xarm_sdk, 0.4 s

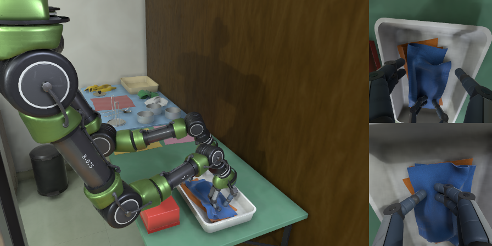R 612 -73 823, -1 0 -100, -100 0 1, 15, tips 0 -17 145, 12 15 146, -12 15 146. L 607 78 866, -11 0 -99, 99 -1 -11, 99, tips 0 59 145, 12 -57 147, -12 -58 146. Base. Camera 125 -785 1523, 38 83 -40, 91 -40 3
right.set_servo_cartesian([611.8, -73.1, 823.2, 179.2, 0.2, -90.2])
right.set_gripper_position(100)
right.move_thumb(0.0, -16.9, 144.8)
right.move_index(11.5, 14.9, 146.3)
right.move_middle(-11.5, 15.2, 146.0)
left.set_servo_cartesian([607.1, 78.1, 866.4, -173.9, 0.0, 89.6])
left.set_gripper_position(670)
left.move_thumb(0.0, 58.8, 145.3)
left.move_index(11.5, -57.5, 146.6)
left.move_middle(-11.5, -57.8, 146.4)
base.move(0.0, 0.0, 0.0)

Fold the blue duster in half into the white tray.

right.set_servo_cartesian([611.7, -74.0, 822.4, 179.1, 0.2, -90.3])
right.set_gripper_position(111)
right.move_thumb(0.0, -18.0, 145.3)
right.move_index(11.5, 15.7, 146.8)
right.move_middle(-11.5, 15.3, 146.1)
left.set_servo_cartesian([599.8, 74.8, 866.1, -168.5, 0.0, 89.6])
left.set_gripper_position(675)
left.move_thumb(0.0, 59.4, 145.0)
left.move_index(11.5, -57.9, 146.6)
left.move_middle(-11.5, -58.1, 146.1)
